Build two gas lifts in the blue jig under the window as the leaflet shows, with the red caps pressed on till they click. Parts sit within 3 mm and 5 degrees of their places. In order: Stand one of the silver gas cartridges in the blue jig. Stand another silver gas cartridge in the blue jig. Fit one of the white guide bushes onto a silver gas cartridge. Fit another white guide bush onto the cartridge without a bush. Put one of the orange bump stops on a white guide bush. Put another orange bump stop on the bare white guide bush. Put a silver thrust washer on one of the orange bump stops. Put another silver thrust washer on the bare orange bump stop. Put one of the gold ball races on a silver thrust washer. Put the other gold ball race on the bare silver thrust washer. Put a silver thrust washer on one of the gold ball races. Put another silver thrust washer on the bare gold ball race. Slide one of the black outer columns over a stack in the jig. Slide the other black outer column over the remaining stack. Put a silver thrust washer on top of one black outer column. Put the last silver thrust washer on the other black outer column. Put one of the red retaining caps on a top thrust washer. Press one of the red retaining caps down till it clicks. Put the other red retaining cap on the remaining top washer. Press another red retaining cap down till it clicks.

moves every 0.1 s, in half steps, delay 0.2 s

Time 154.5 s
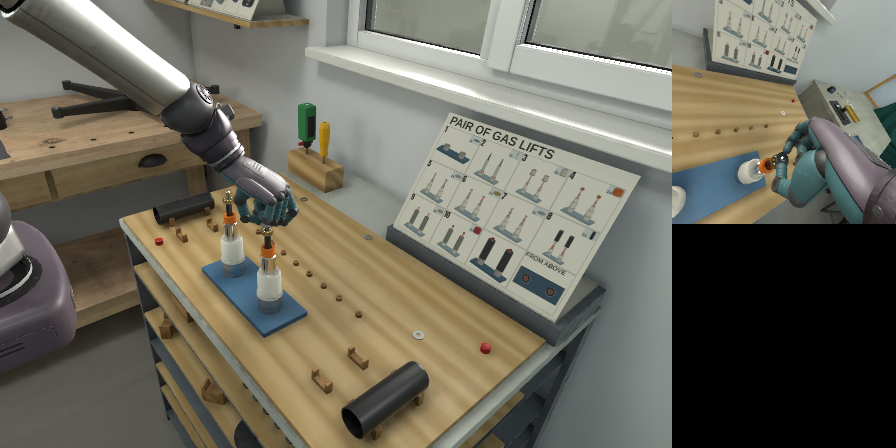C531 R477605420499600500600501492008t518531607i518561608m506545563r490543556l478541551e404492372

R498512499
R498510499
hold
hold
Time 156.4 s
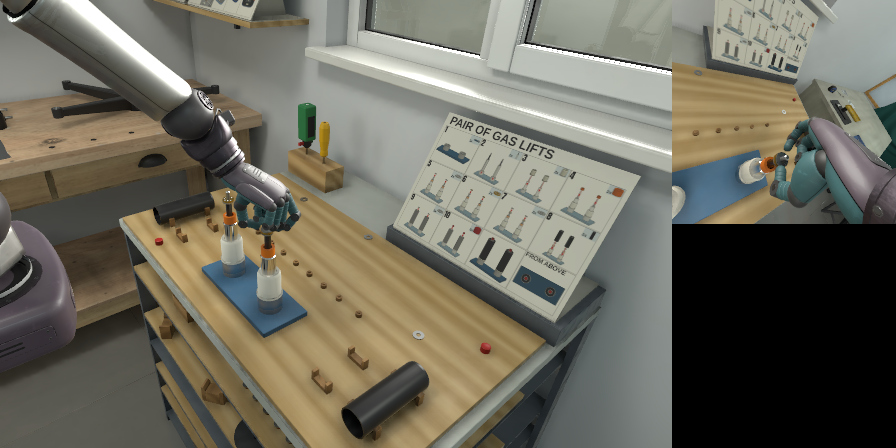C531 R477607420499600500600501492014t518527607i518567608m506544566r490543558l478541553e406493373

Rr500500503l501499504
R500490500m500501502r500500502
R502474501l500500502
R509466515m500500501r500500502
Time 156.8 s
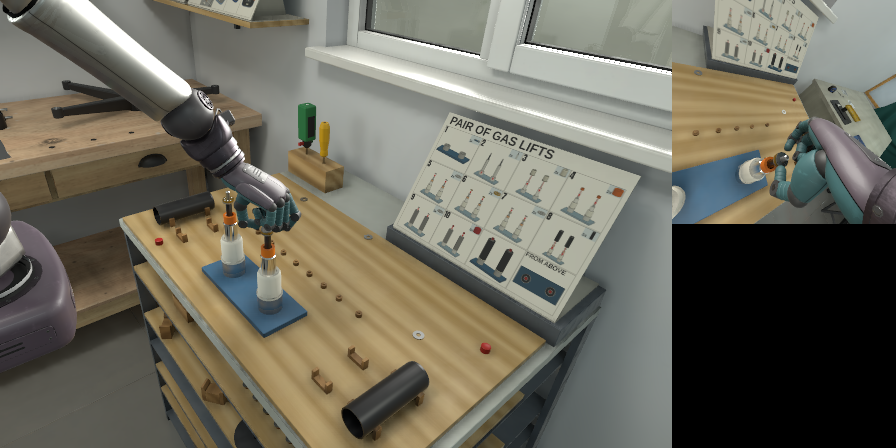C531 R477607420499600500600501492014t518527607i517567608m506544573r490541563l479539558e406493373

R525474539r500499501
R543496567t500499499i500501499r500499501
R560524588
R567544599t499499500
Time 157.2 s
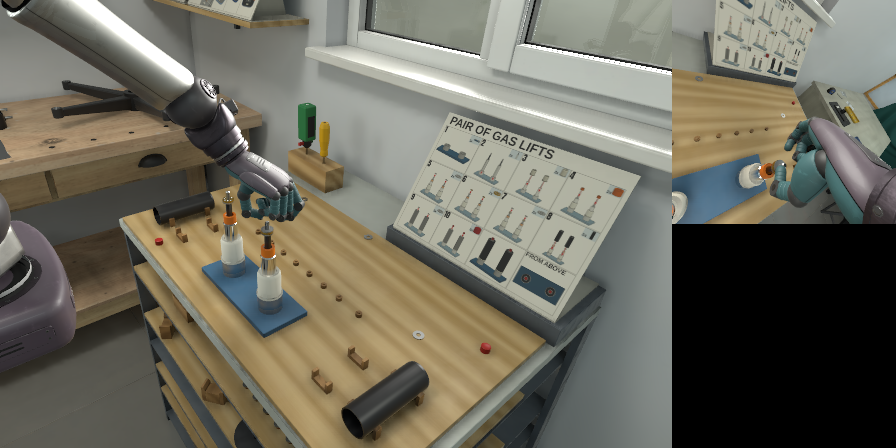C531 R479602423500600500600500492014t518527607i517567608m506544574r490541565l479539559e405493373

R572558603
R571564604
R572568603501502498500
R572570600502506497500
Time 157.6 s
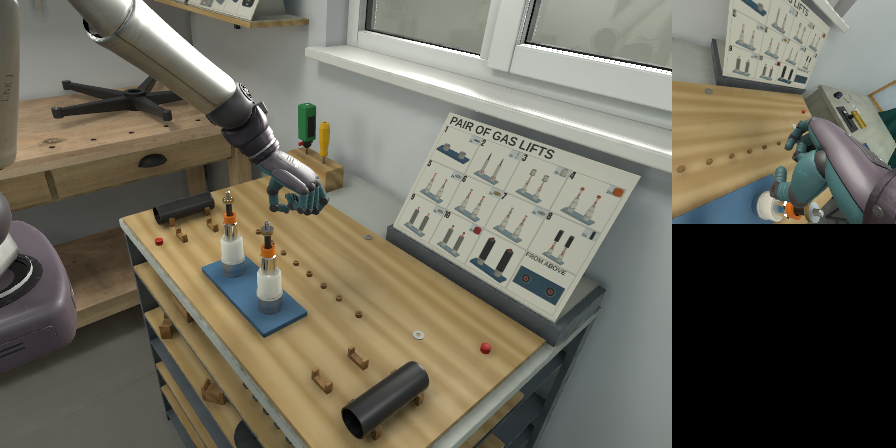C531 R491610441499600500600501492015t517526607i517568607m506544574r490540566l479539559e430503380

R571572597506514494500
R572572595509522494500
R574570597513528494500
R575570595513532494500
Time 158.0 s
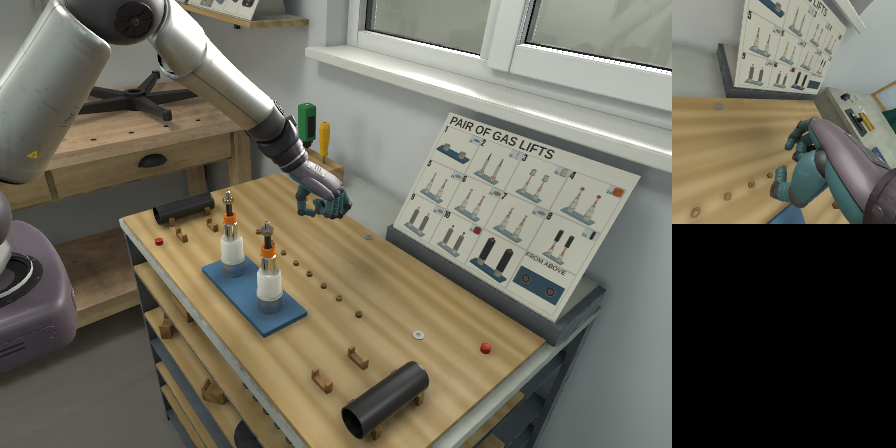C531 R503622457500600502599500487015t517526607i517568607m506544574r490540566l479539559e445517392

R577568596513534494500
R575568595513534494500
R574566597515534495500
R568564591513532494500
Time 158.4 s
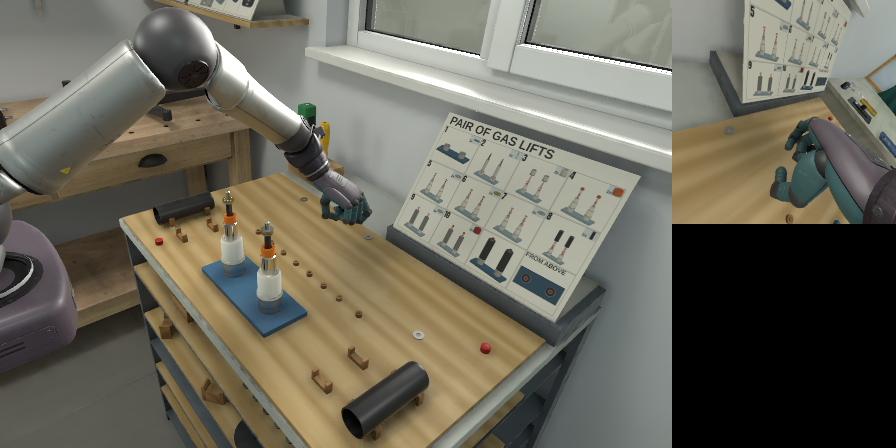C531 R513631470503600507596499472015t517526607i517568607m506544574r490540566l479539559e452529403

R560560581513530494500
R547554563510524495500
R533546542508518495500
R520534525
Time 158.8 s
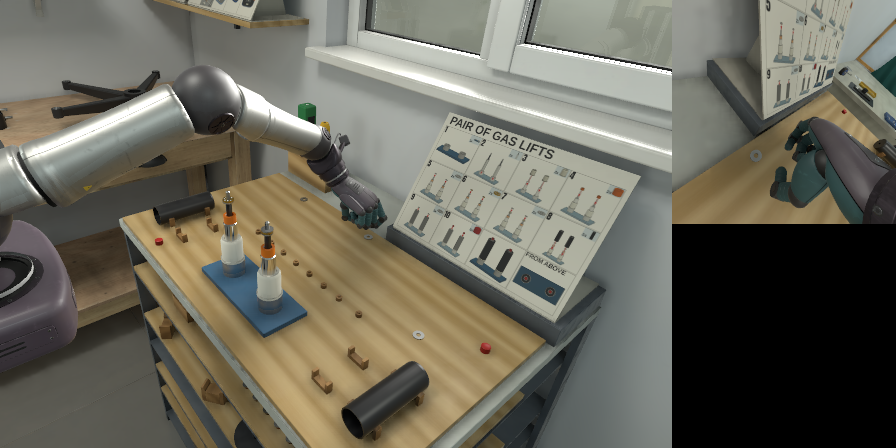C531 R524642485507599513590500455015t517526607i517568607m506544574r490540566l479539559e455549417

hold
R502508504503502499500
R500502500
hold
